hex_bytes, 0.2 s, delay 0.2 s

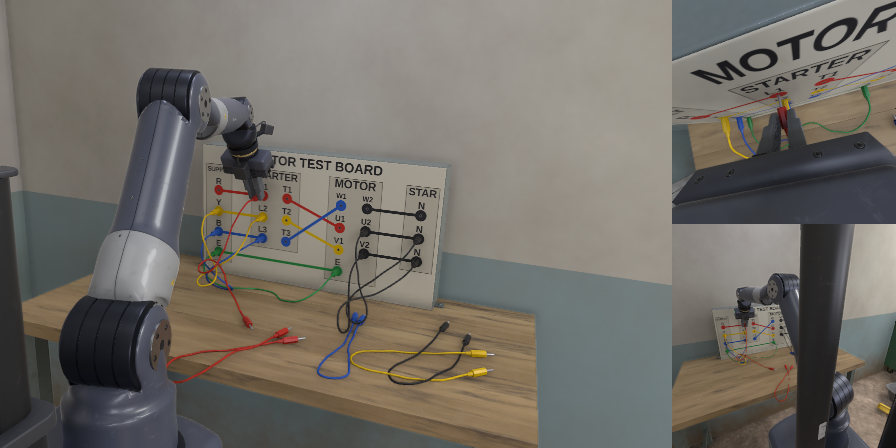R -179 267 1290, 16 87 47, 95 0 -32, 12. Base. Camera 503, 1 25 97, 100 -5 0

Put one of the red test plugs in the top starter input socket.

8087FF803800800800FFF800800800
